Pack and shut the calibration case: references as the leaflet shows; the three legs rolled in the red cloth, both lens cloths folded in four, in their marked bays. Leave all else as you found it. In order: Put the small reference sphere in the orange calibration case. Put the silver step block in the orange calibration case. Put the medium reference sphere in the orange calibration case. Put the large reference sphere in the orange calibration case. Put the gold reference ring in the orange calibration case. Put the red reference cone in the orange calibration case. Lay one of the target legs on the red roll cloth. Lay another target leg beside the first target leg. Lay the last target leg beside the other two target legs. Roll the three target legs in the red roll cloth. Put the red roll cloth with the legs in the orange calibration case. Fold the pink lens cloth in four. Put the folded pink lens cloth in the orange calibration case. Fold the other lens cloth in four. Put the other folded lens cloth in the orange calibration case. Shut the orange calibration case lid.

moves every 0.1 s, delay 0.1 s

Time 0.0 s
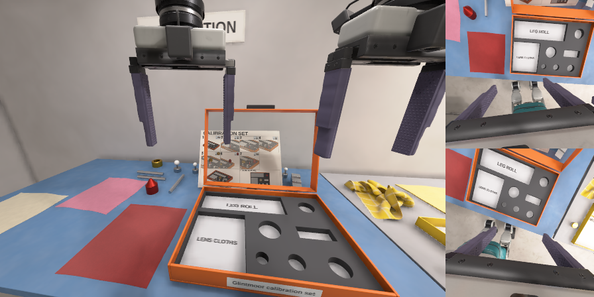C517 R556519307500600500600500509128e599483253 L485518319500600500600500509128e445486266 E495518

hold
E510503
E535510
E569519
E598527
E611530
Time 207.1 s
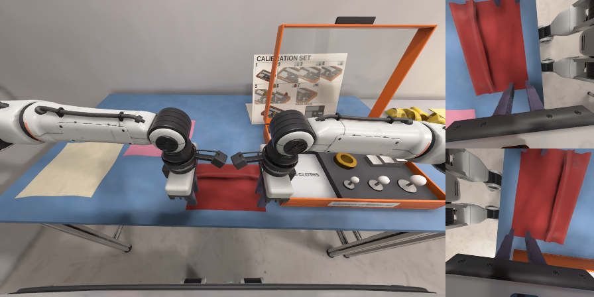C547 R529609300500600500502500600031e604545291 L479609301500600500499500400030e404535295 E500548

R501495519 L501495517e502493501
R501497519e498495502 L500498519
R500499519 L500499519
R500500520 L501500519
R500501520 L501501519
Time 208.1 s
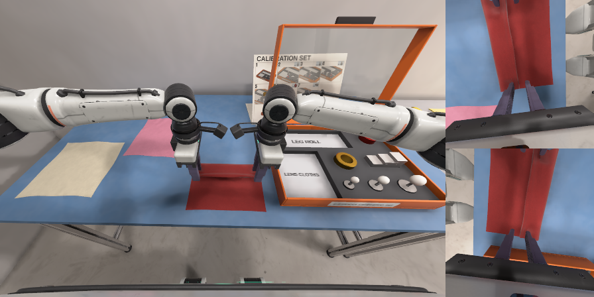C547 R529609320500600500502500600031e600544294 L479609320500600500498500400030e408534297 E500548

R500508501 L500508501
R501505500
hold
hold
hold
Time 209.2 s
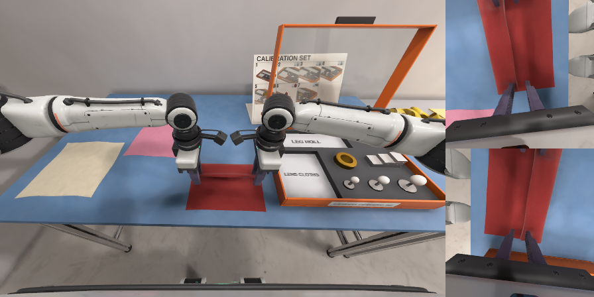C547 R529613318500600500502500600031e601546293 L479613319500600500498500400030e408536297 E500548

R500504490 L500505490
R500504491 L499504490
R500504490 L499503490
R500502489 L500502490
R499500489 L500500490
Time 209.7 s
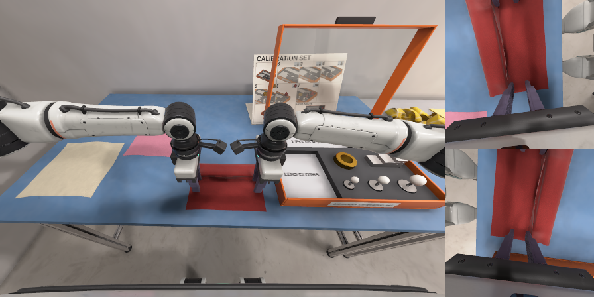C547 R530615312500600500502500600031e602547292 L479615313500600500498500400030e406537296 E500548

R499498491 L500498490
R500495493 L500495492
R500492494 L500492494
R500492493 L500492494
R500493492 L500493492
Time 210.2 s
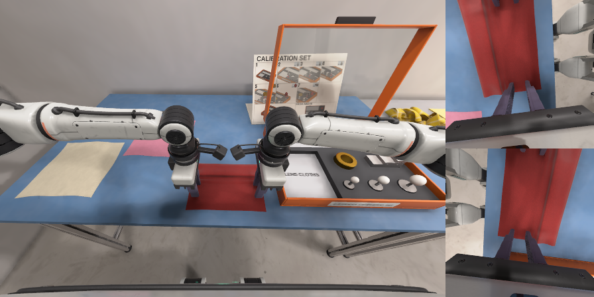C547 R529613308500600501502499600031e603547291 L479613308500600500498500400030e405537296 E500548

R500495491 L500495490
R500496490 L499497490
R500498489e500496500 L499499490
R500500490 L500500490
R500502490 L500501490
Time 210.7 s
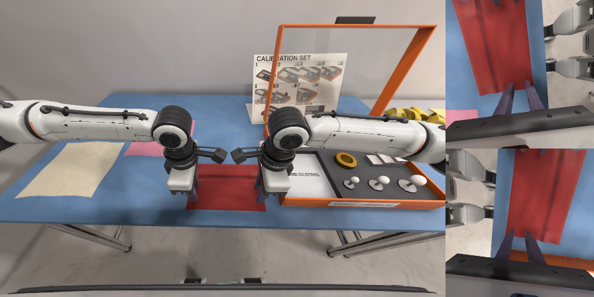C547 R529610302500600501502499600031e604545291 L479611303500600500499500400030e404535295 E500548

R500503491 L500502491
R500503493 L500503493
R500502496 L500502496
L500501498
hold
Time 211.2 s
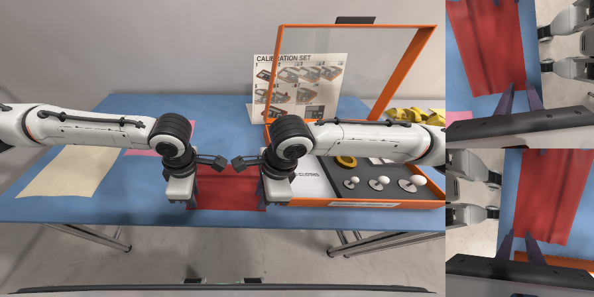C547 R529612298500600500502500600031e604546291 L479612299500600500498500400030e404536295 E500548

hold
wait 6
R500502499 L500502500
R500504499 L500504500
R500506498 L500506499
R500507498 L500507499e502499501
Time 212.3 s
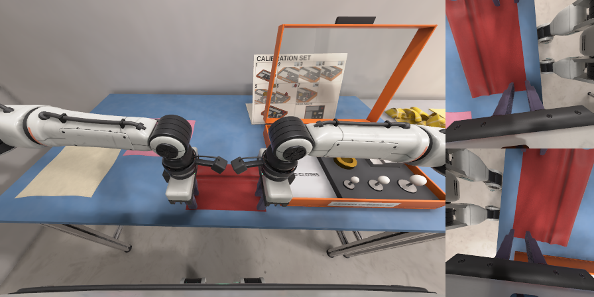C547 R529612298500600500502500600031e604546291 L479612299500600500498500400030e404537295 E500548

R500508498 L500508499e501501500
R500508499 L500508500e501504500
R500507500 L500507500
R499505499 L500505500
R500502500 L500502500
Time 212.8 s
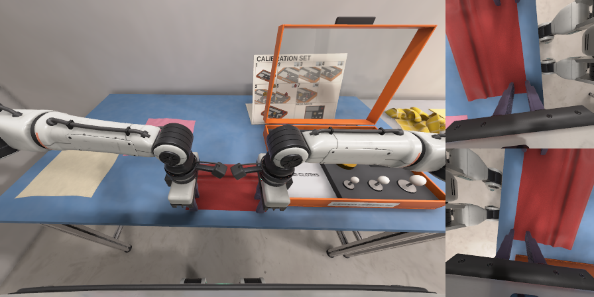C547 R529617297500600500502500600031e604548290 L479617299500600500498500400030e404538295 E500548

R500501500
hold
hold
R500501500500500500495 L500501500500500500495
R500501501
R500502501 L500502501
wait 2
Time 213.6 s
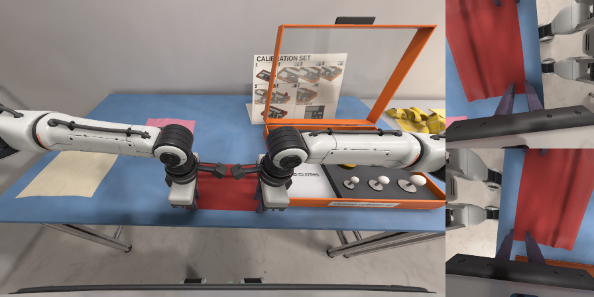C547 R529617297500600500502500600026e604549290 L479617299500600500498500400025e404538295 E500548

hold
R500502501500500500494 L500501501500500500494
R500502502 L500501502
R500502503500500500495 L500502503500500500496
R501502504 L500502503
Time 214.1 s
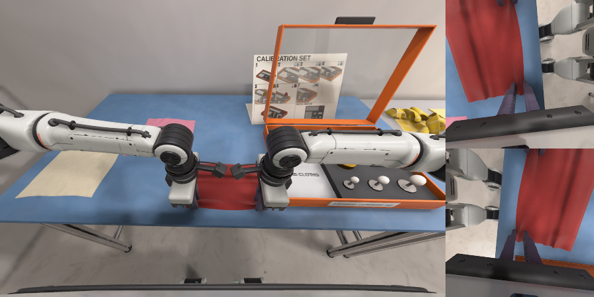C547 R529617298500600500502500600020e604549291 L479617299500600500498500400019e404538295 E500548

R501502504500500500495 L500501503500500500494
L500501504
R500502503500500500497 L500502504500500500497
R500502504 L500502503
R500502504 L500501503
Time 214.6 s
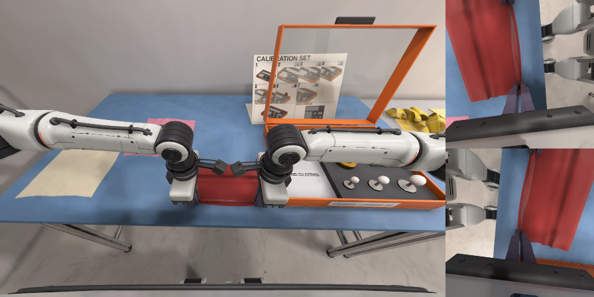C547 R529617299500600500502500600005e604549291 L479617301500600500498500400007e405538296 E500548

R501502503 L500501503
R501502503 L500502504
R501502503
L500501502
hold
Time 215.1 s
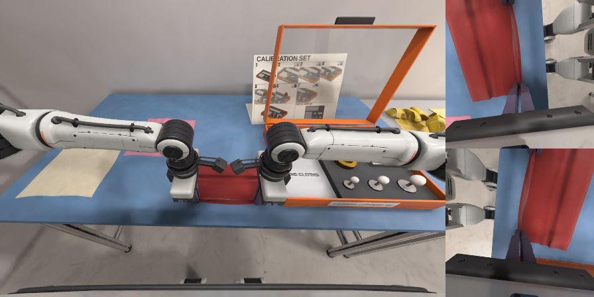C547 R529617300499600500502500600005e604549291 L479617302500600500498500400007e405538296 E500548

hold
hold
hold
hold
hold
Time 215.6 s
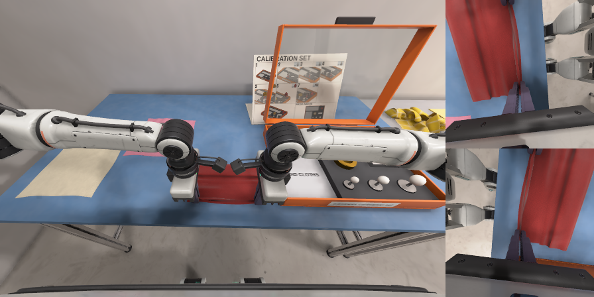C547 R529617301499600500502500600005e604549291 L479617302500600500498500400007e405538296 E500548

R500499502 L500499501
R500496502 L500495501
R501491502499500499495 L500491502499500500500
R501487502 L500488502
R500486504498500500500 L500486504499500500500
R500486506 L500484506498500500500
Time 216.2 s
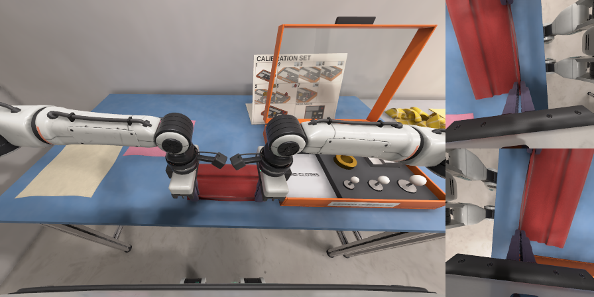C547 R529613301500600499502501600003e604547291 L479614303500600499498499400007e405537295 E500548

R500485508497500500500 L500485507497500500500
R500485508497500500500 L500486508497500500500
R500486509497500500500 L500486509497500501500
R500487509497500500500 L501487509497500501500
R501488510497500500500 L501488510497500500500
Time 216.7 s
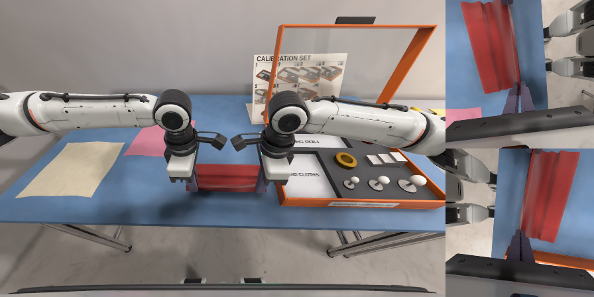C547 R529605305500600494502506600002e602543292 L479605307500600494498494400007e405533296 E500548

R500490512497500500500 L500490512497500500500
R500491513497500500500 L500491513497500500500
R501491513496500500500 L500491513496500500500
R500492513496500500500 L500492514497500500500
R500494515497500500500 L500494515497500500500
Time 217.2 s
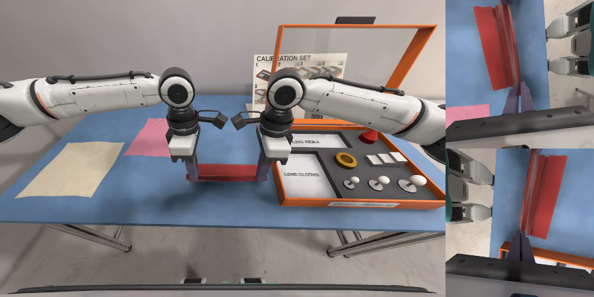C547 R529599312500599487501513599002e600541294 L479599313500599487498487401007e408532297 E500548

R500496515497500500500 L500496515497500500500
R500498515497500500500 L500498515497500500500e510497504
R501500516498500500500 L501500516497500500500
R501501516498500500500e492498504 L501501516498500500500
R500504516497500500500e490496505 L500504515498500500500
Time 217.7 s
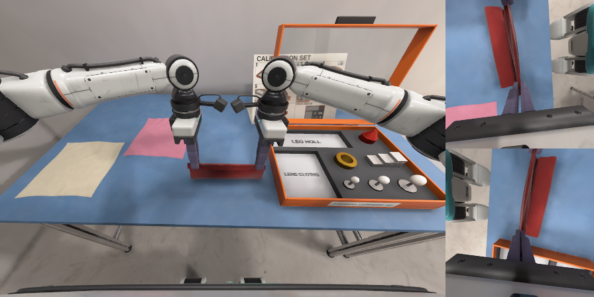C547 R530597320499598481501519598002e595540297 L479597322500598481498481402006e413531299 E500548

R500506515497500500500e489501505 L500506515498500500500
R500506515498500500500e490504504 L500507515497500500500
R501507514498500500500e490502504 L500506515497500501500
R501508513498500500500 L500508513498500501500
R500510513498500500500 L500510512498500500500
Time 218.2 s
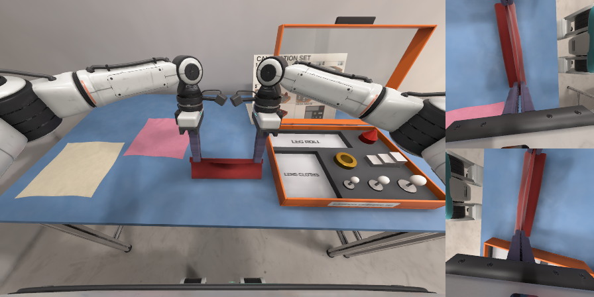C547 R530600329499597475501525597002e589540299 L479600330500597475499475403006e420533301 E500548

R500512511498500500500 L500512511498500500500
R500513508497500500500 L500513509498500500500
R500513506 L501514506498500500500
R500513504499500500500 L500513505
R500510503499500500500 L500510503500500500500
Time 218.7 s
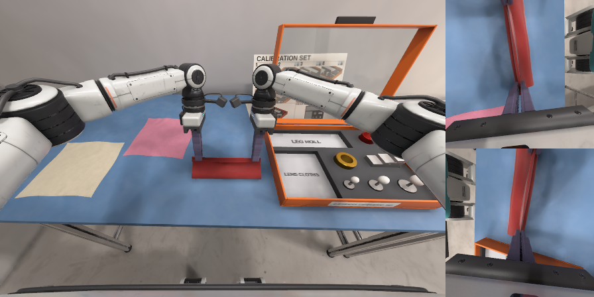C547 R530607334499596471501529596002e584543301 L479607335500595470499470405006e426537303 E500548

R500507502 L500507502500500500500
R500504501
L500501500500500500500
hold
hold
R500503504 L500503504
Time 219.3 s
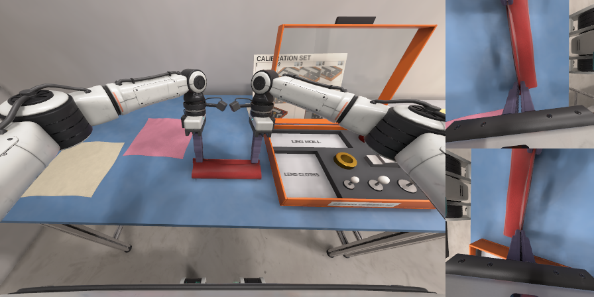C547 R530610335499595470501530595002e582545301 L479610336499595469498469405006e427539303 E500548

R500505506499500500500 L500505506
R500504504 L500504504
R500501502500500499510 L500502502500500500503
R500500503502500500508 L500501503502500500500
R500501505504500500522 L500501505503500500517
